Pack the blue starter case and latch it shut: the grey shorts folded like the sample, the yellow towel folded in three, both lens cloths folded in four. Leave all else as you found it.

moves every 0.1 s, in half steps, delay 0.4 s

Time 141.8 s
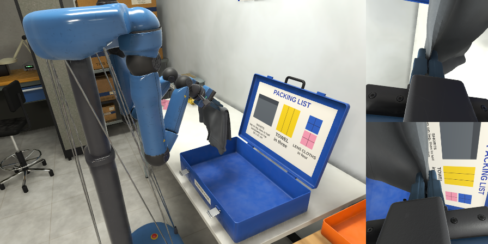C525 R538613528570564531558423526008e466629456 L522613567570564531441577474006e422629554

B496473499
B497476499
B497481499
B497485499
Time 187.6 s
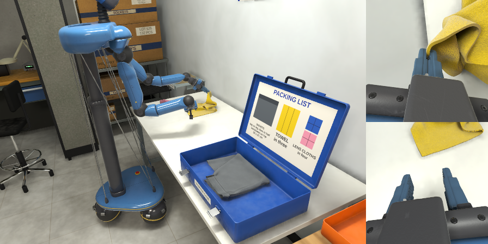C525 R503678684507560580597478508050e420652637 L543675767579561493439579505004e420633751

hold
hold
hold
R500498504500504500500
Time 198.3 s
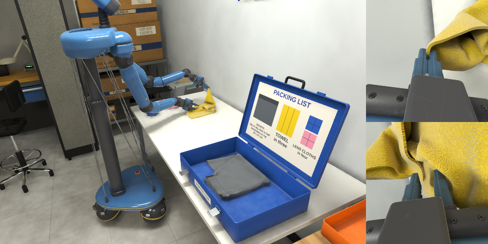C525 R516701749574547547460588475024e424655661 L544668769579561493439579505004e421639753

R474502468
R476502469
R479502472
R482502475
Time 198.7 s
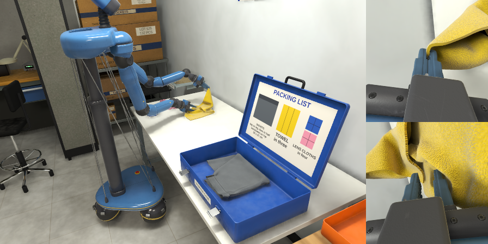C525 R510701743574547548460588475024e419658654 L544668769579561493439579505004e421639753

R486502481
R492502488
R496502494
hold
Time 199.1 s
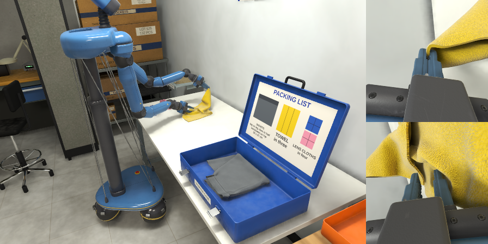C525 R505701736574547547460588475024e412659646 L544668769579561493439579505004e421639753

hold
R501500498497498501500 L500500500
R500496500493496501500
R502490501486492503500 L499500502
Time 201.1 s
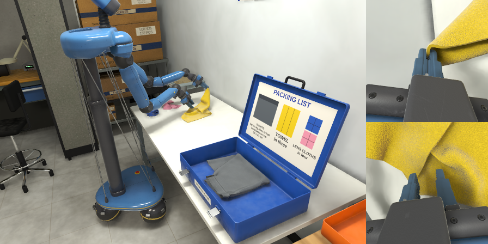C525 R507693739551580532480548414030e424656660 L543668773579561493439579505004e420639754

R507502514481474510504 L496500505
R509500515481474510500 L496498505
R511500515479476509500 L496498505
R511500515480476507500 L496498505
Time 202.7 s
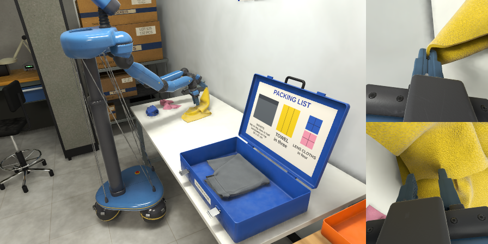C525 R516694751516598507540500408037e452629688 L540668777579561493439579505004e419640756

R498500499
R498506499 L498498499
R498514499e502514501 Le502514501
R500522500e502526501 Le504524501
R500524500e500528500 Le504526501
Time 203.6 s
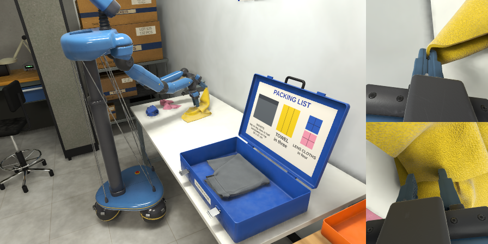C525 R516699751516599507540500408037e452634688 L540668777579561493439579505004e419644756

hold
hold
hold
R500502500499498502500
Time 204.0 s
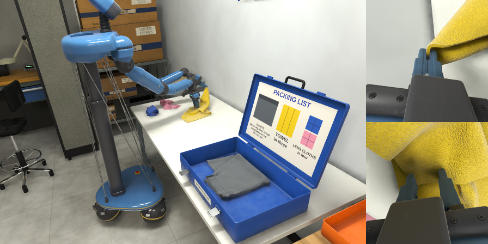C525 R516700751516599507540500408037e452635688 L540668777579561493439579505004e419646756

R501502503499494502497
R501504507499490502500
R503506510499486504500
R501506507499486504500
R501510503499490502500
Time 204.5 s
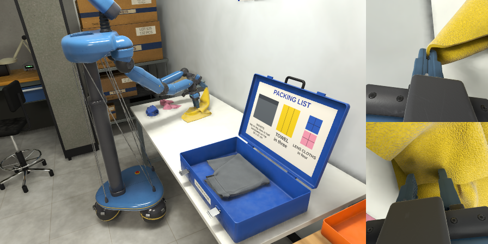C525 R516701751515599507541500409037e453634689 L540668777579561493439579505004e419645756

R500512500
R499510497
R499508497
R500506500
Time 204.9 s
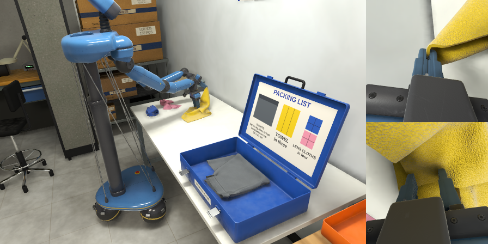C525 R516702753512599507549500413037e455630691 L540668777579561493439579505004e419646756

hold
hold
hold
hold
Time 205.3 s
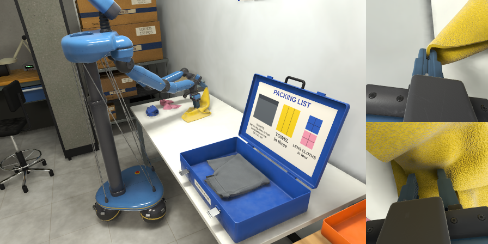C525 R516704752512599507550500414034e456630691 L540668777579561493439579505004e419645756

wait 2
R500504500
R500504500499500502495
hold
R500502500500500500500
hold
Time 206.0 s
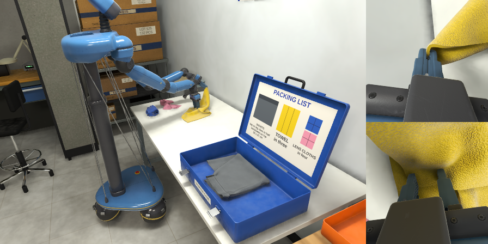C525 R516704753512599507550500414034e456630691 L540668777579561493439579505004e419646756

hold
hold
R500500500500500500495
R501500498
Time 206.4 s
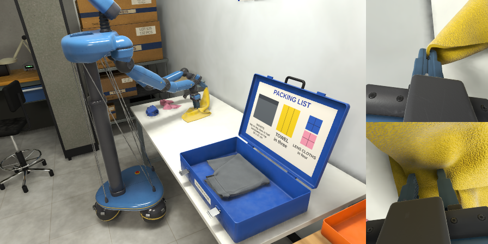C525 R516705753512599507550500413029e456629692 L540668777579561493439579505004e419646756

R501502496500500500495
R502502494
R503500493500500500495
R503500493
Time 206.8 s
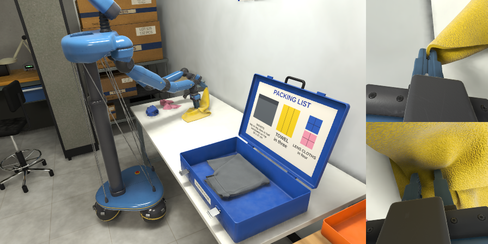C525 R516705753512599507550500413024e456629692 L540668777579561493439579505004e419646756

R502502494500500500496
R502502494
R502500494500500500497
R502500494
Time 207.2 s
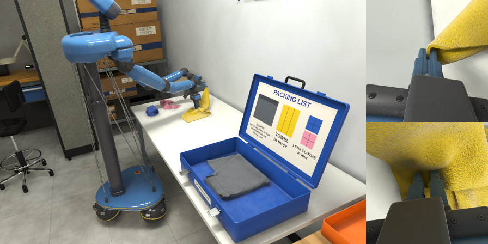C525 R517705751512599507550500413014e456630691 L540668777579561493439579505004e419646756

R502502494500500500497
hold
R501506498499500502504
R501506498499500502495
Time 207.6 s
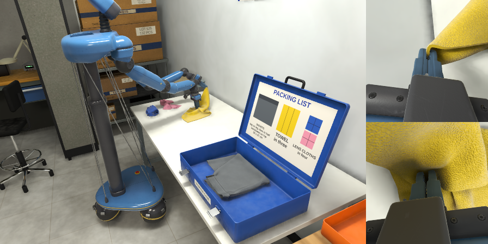C525 R517705750512599507550500413006e456631690 L540668777579561493439579505004e419645756

hold
hold
hold
hold
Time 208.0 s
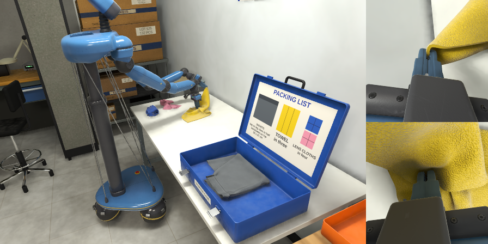C525 R518704750512599507550500413004e456631690 L540668777579561493439579505004e419645756

hold
hold
hold
R499500497499496497500 L497496501
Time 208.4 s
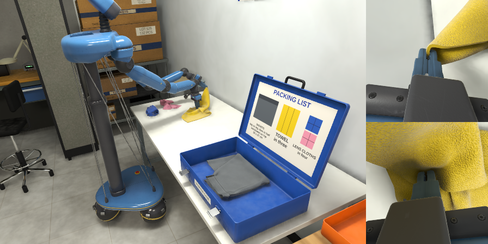C525 R518704750512599507550500413003e456631690 L540668777579561493439579505004e419646756

R500492494500494496500 L495492502500498500500
R502478490499490491500 L492484503501494498500
R504464484500484485500 L488476504501492498500
R504454480501482481500 L481472503501490498500
R503448477501480481500 L479470504501490498500
R503448477499478480500 L480470503501490498500
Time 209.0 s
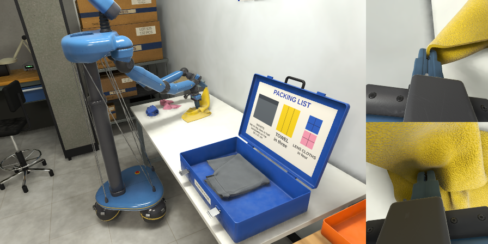C525 R518703749514599507553499415003e454635687 L539667777579561494439579504004e418646756

R505450478497476480500 L479474498499490497500
R504452474496476479500 L478474495499490497500
R503452471493478480500 L479474494501490498500
R503454471493478480500 L477476488501490498500
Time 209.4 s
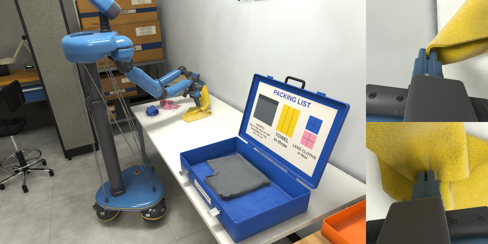C525 R519693744526596511564492423003e447644680 L536660778580560500440580500004e415649754

R501456470493478480500 L475476488501492496500
R501456470493478480500 L475478488501492496500
R501456470493478480500 L475480488499492497500
R501458470493478480500 L473482487499492497500
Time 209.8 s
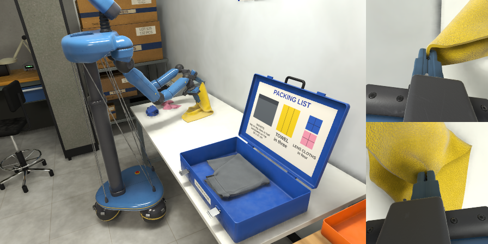C525 R520682739538591514574479436003e442650675 L531655777581558507442581496004e412652752

R501458470492478482500 L474480485501492498500
R501456470492478482500 L472478484501492498500
R499456470491478479500 L472478484501492498500
R499456471491478479500 L474478485501490498500
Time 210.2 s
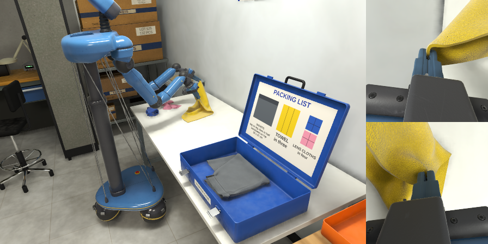C525 R520672732549585517579464451003e438654670 L525650774582556512444583492004e408654749

R500456474493480480500 L474478485499490497500
R502454475493480480500 L473476487499492497500
R501452477493478480500 L475474488501492496500
R501450477491480479500 L475472488502492494500
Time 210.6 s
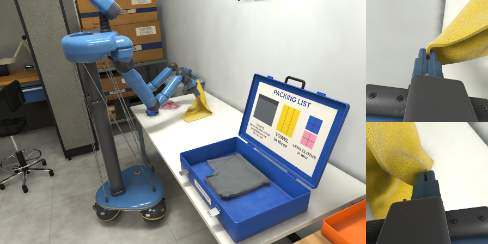C525 R520663725558578521580450467003e435657665 L519645771582555518446584489004e405656746

R500450474487484478500 L475468488501492492500
R501448477488486476500 L475466488501494492500
R500446478488486476500 L477468488503494493500
R500444478486486475500 L476466490504494491500
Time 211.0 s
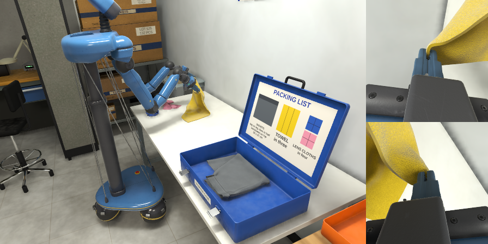C525 R521652720566570528575436483003e433659661 L513640768582552523449585486004e402658744

R502444479486486477500 L476464490504494491500
R501444481487486478500 L477462488504492491500
R501444481488486476500 L477462488501492492500
R500448483489486478500 L478466489501494492500
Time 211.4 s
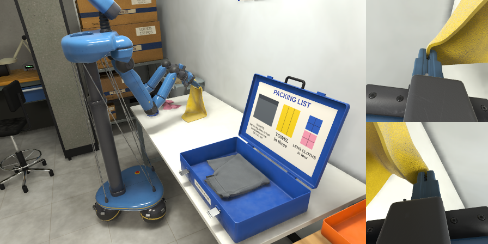C525 R521641714574560530564423497003e432660660 L508633765584547528455588486004e399659741

R499454487490488481500 L481470493503496493500
R499466491493492486500 L487478495502496494500
R500480496497496492500 L493486497
R501492498
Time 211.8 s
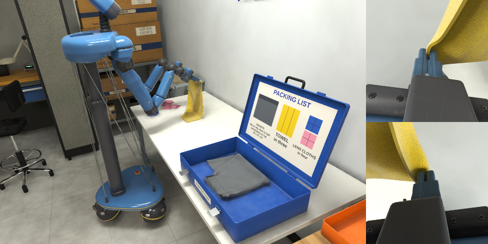C525 R521630711580551532550414510003e432660659 L503625763585542533461591485004e399660740

R501498498
hold
hold
hold
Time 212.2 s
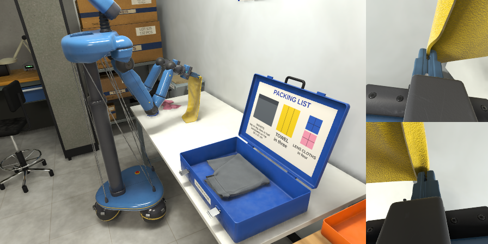C525 R521622708583544535541410517003e433660659 L500620761585538536465593486004e399660739

hold
R500494500 L499494502
R500484500e500484500 L499484502e498486499
R500472500e496470499 L500470500e496470499
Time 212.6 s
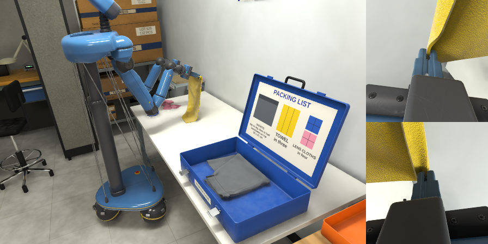C525 R521622708583544535541410517003e433660658 L500620761585538536465593486004e399660739

R498460499e496460499 L498460499e496460499
R498452499e502458501 L496454499e500458500
R498446499e507456505 L497448501e506456500
R500450500e505458504 L499450502e506458500
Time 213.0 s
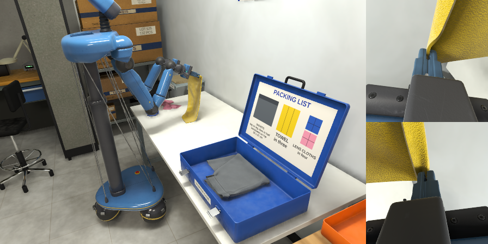C525 R521619708583544535541410517003e434656659 L500618762586538536465593486004e399656739

R500456500e502460501 L502456501e503460499
R501462498e496462499 L500462500e498462499
R501462498e498462499 L498460499e496462499
R498458499e500460500 L498458499e498460499
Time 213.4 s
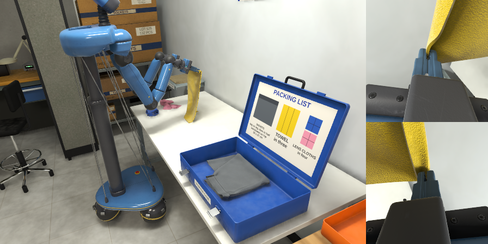C525 R521610708583544535541410517003e434649659 L500609761586538536465593486004e400649739

R498456499e500460500 L500458500e500460500
R500458500e500460500 L499458502e500460500
R500460500e498462499 L499460502e498460499
R500462500e496460499 L500460500e496460499
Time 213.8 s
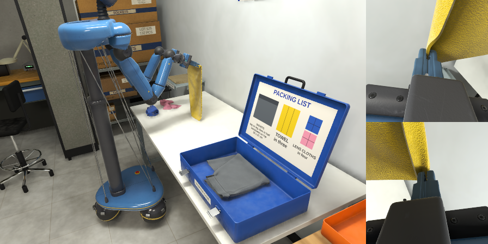C525 R521600708583544535541410517003e435637659 L500598761585538536465593486004e400638739

R500462500e496460499 L500460500e496460499
R499458497e498460499 L498458499e498460499
R499458497e500460500 L498458499e498460499
R500460500e498460499 L500460500e496462499
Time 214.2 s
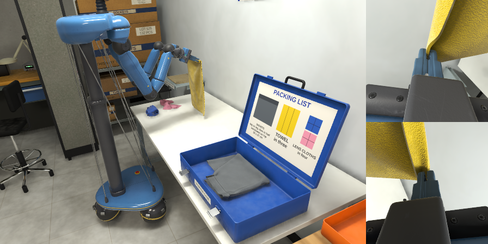C525 R521591708583544535541410517003e434628659 L500589762585538536465593486004e400628739

R500468500e493462495 L499468502e489464500
R500480500e490474494 L499480502e487474499
hold
hold
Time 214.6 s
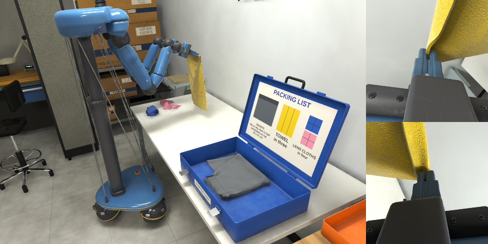C525 R521583708583544535541410517003e434622659 L500581761585538536465593486004e400622739

hold
hold
hold
hold
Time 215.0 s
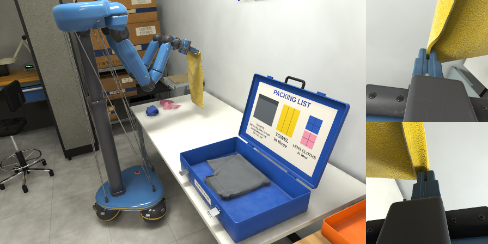C525 R521579708583544535541410517003e433616658 L500577762585538536465593486004e398616739

hold
hold
hold
hold
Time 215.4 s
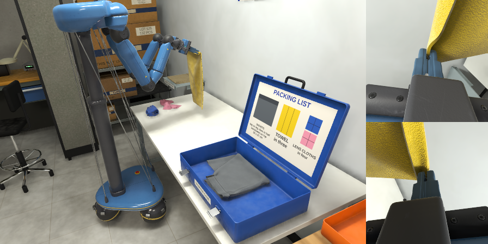C525 R521579708583544535541410517003e433616658 L500577762585538536465593486004e399616739

hold
hold
R498498499
hold
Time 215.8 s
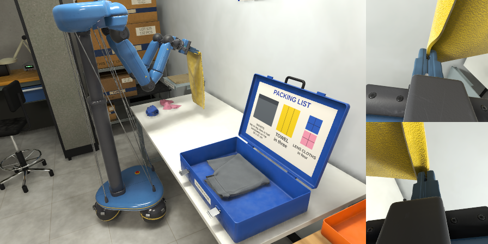C525 R521578708583544535541410517003e433616658 L500577762586538536465593486004e399616739

hold
hold
hold
hold
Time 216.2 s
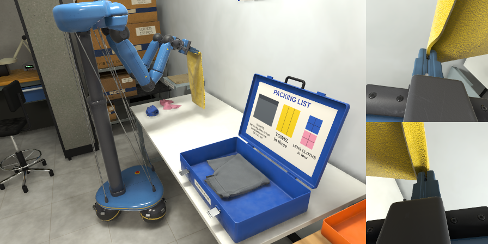C525 R521578708583544535541410517003e433616658 L500577762585538536465593486004e399616739

hold
hold
hold
R498496499 L497494501
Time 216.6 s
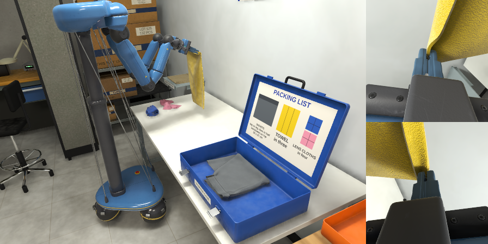C525 R521578708583544535541410517003e433616658 L500577762585538536465593486004e399616739

R497492501 L495488502
R494484504 L492480503
R491478507 L489470506499498502500
R490474509 L486462507
R489470511498502499500 L486460507499500502500
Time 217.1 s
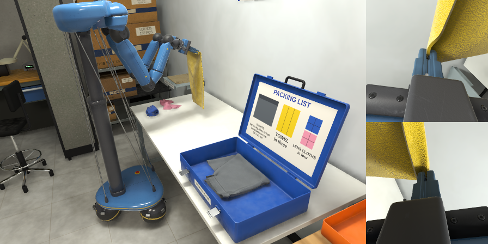C525 R521578708583544535541410517003e434616659 L500576762586538535465593486004e399616739

R489472511 L488462508499500502500
R490478509 L489466506
R494484504 L492476503
R497488503 L495484502
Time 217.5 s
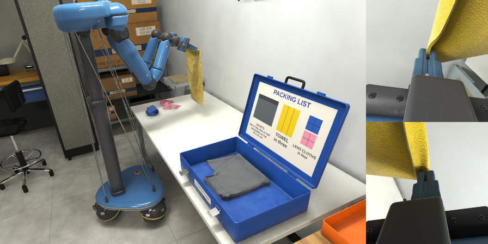C525 R518572710583544535541410517003e436614663 L497568763585539536464592485004e405613740

hold
L498498499
hold
hold
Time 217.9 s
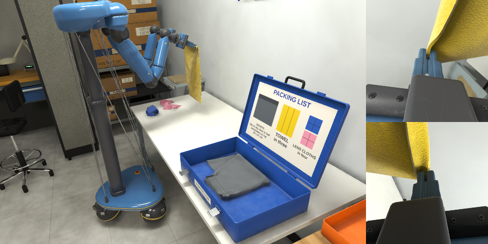C525 R517569712583544534541410517003e438612666 L495563764585540536463592485004e409611741

hold
hold
B500498500
B499494500
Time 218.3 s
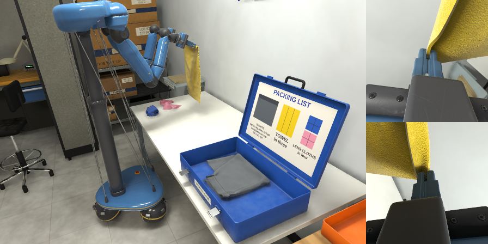C525 R517569712583544534541410517003e438612666 L495563764585540536463592485004e409611741

B499490500
R500500494501500498500 B499487500
B499483500
B498479501
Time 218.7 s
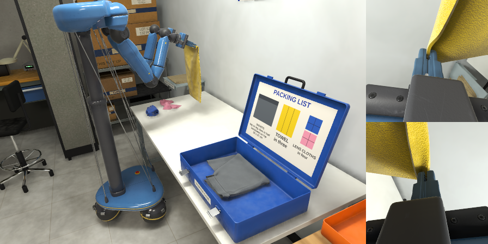C525 R517569711583544534541410517003e438612665 L495563764585540535463592485004e410611739

B498476501
R499498497 B497473501
B497469501
B497465501
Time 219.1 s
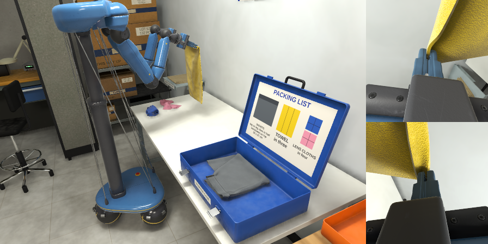C525 R519569704583544534540410517003e440612658 L498563756585540536463592485004e412611733

B497463500
B496460500
B496457501
B496454501
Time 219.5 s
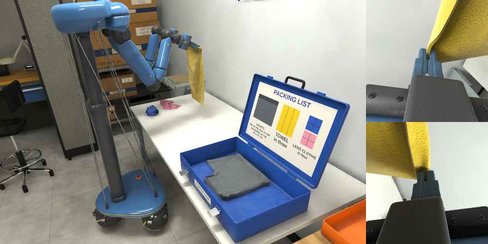C525 R523568692583544535540410517003e445612645 L501563744584540536463592484004e416611720

B496452501
B495450501
B495448501
B495446501
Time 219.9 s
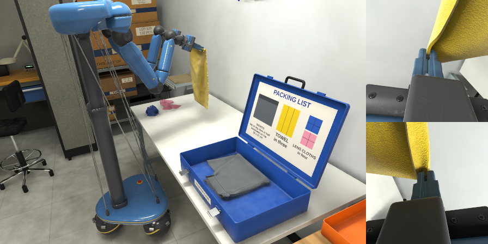C525 R529569674583544535540410517003e450612627 L507563726584540536463592485004e421611702

B495445502
B495443502
B495442501
B495441501
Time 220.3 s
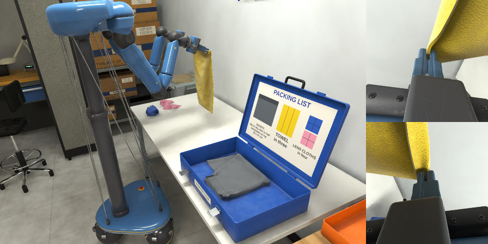C525 R536568652583544535540410517003e457612605 L514563704584540536463592484004e428611680

B495440501
B495440501
B494440501
B494440501
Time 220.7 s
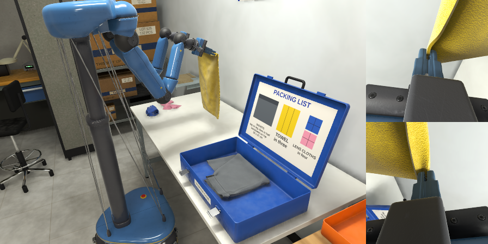C525 R544569628583544535540410518003e465612581 L521563680584540537464592484004e436611655

B495440502
B495440502
B495441501
B495442501
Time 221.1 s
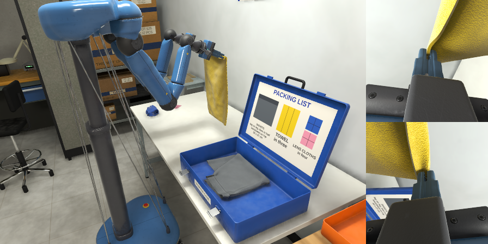C525 R552569603583544536540410518003e474612555 L530563655584540537464592484004e444611630

B495444501
B495445501
B495447501
B495449501
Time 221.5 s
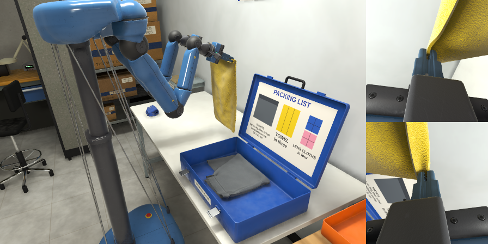C525 R561569578582544536540410518003e482612531 L538563630584540537464592484004e452611605

B495451501
B496453501
B496455501
B496458501
